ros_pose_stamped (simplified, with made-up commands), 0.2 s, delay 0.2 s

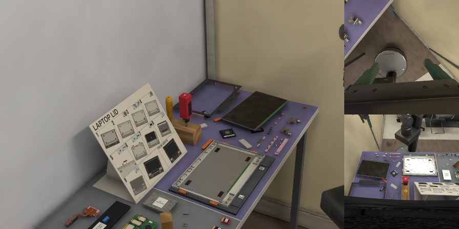R 450 -221 227, 0 0 -100, 0 -100 0, 110. Base. Camera -906 1013 1142, 82 -25 -52, -33 -94 -7
pose: {position: {x: 0.4505, y: -0.2212, z: 0.2273}, orientation: {x: -1.000, y: 0.000, z: 0.000, w: 0.000}}
gripper: {position: 0.1100}
base: {forward: 0.0000, left: 0.0000, turn_left: 0.000}

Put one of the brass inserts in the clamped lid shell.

pose: {position: {x: 0.4505, y: -0.2091, z: 0.2229}, orientation: {x: -1.000, y: 0.009, z: 0.001, w: 0.000}}
gripper: {position: 0.0700}
